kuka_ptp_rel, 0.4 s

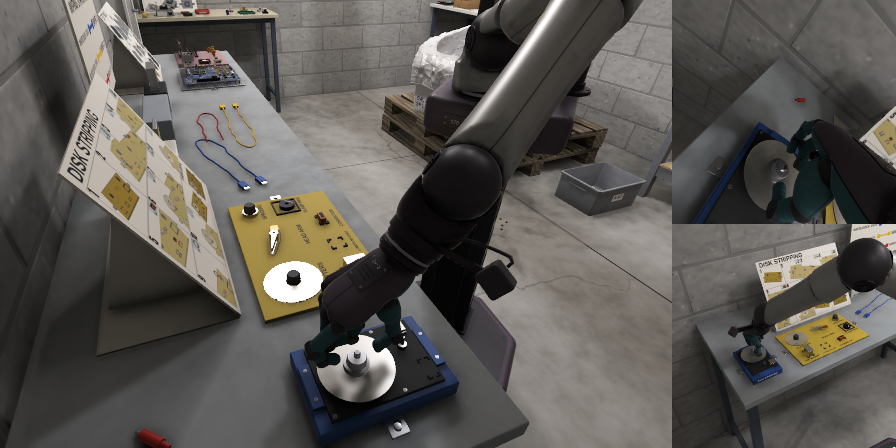R joints -32 63 -39 81 9 21 51, 685 12 52, 0 0 -100, 77 -64 0, 26, tips 16 19 106, 16 75 107, 6 44 74, -10 40 66, -21 39 60. Torso joints 758. Base. Camera 966 131 451, -73 -39 -56, -48 88 2

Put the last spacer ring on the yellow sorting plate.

PTP_REL {A1 0.25, A2 2.03, A3 0.34, A4 -0.51, A5 0.44, A6 -1.27, A7 0.64}
GRIP(25.5)
